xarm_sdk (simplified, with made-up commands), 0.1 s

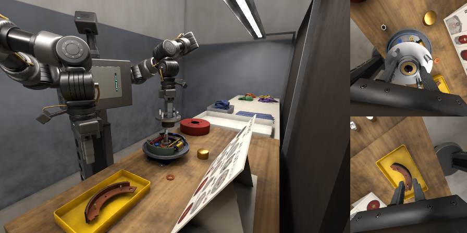R 551 -225 172, 0 0 -100, -100 5 0, 22. L 471 166 220, 0 1 -100, 86 -51 0, 60. Base. Camera 1039 -355 425, -68 68 -27, 70 71 2
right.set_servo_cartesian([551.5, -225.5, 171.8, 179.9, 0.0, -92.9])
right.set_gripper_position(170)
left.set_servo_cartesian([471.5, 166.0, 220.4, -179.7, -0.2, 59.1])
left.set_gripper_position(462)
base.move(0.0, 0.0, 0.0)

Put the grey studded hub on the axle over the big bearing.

right.set_servo_cartesian([550.4, -225.1, 172.1, 179.9, 0.0, -92.9])
left.set_servo_cartesian([469.1, 155.3, 217.0, -179.8, -0.2, 59.2])
left.set_gripper_position(384)
base.move(-0.1, 0.0, 0.0)
